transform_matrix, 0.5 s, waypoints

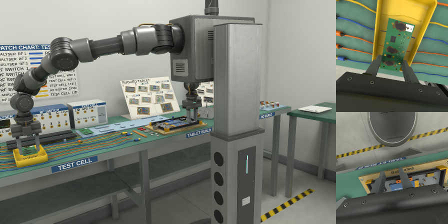R 295 -54 62, 0 0 -100, -6 100 0, 37. L 324 788 56, 0 0 -100, 7 -100 0, 55. Base. Camera -914 798 434, 85 -49 -21, -50 -86 -4
right matrix: -0.998 -0.065 0.003 0.295 -0.065 0.998 0.000 -0.054 -0.003 0.000 -1.000 0.062; gripper: 0.037
left matrix: 0.998 0.065 -0.002 0.324 0.065 -0.998 0.001 0.788 -0.002 -0.001 -1.000 0.056; gripper: 0.055
base: 0.000 0.000 0.000

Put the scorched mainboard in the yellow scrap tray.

right matrix: -0.998 -0.057 -0.001 0.295 -0.057 0.998 -0.005 -0.054 0.001 -0.005 -1.000 0.062
left matrix: 0.998 0.056 0.002 0.323 0.056 -0.998 -0.003 0.787 0.002 0.003 -1.000 0.042; gripper: 0.045
base: 0.000 0.000 0.001
